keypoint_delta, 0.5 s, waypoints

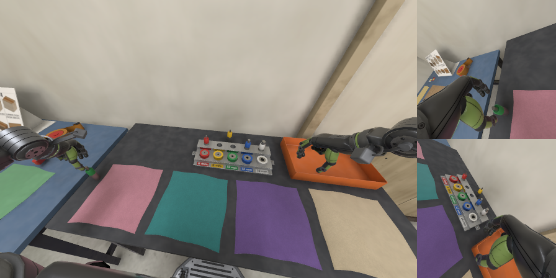R 345 379 289, 1 100 0, -41 0 91, 52, tips 15 13 125, 24 80 126, 6 81 126, -10 40 66, -21 39 59. L -488 433 331, -1 100 -1, 51 0 -86, 52, tips 14 -13 124, 23 -80 126, 7 -80 125, -10 -40 66, -22 -40 59. Base. Head 9 43. Camera 1398, 0 69 73, 100 0 0

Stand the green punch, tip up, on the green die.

R500500500t500499500i500500500m500500500r500500500l499500500 L501551495503500496498500504t500500500i500500500r500500499l500500500 B500500500
